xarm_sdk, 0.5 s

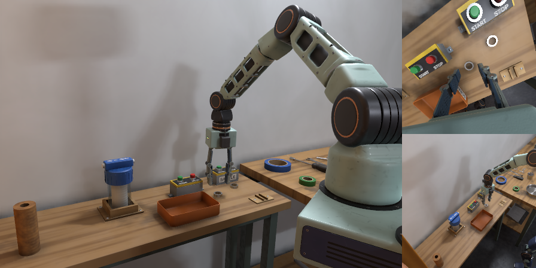R 515 -303 67, 0 1 -100, -64 -77 -1, 53. Camera -29 647 505, 53 -81 -24, -83 -56 3
arm.set_servo_cartesian([514.7, -303.1, 67.4, -179.5, 0.1, -39.9])
arm.set_gripper_position(329)

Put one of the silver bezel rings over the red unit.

arm.set_servo_cartesian([514.0, -303.6, 62.3, -179.6, 0.1, -40.2])
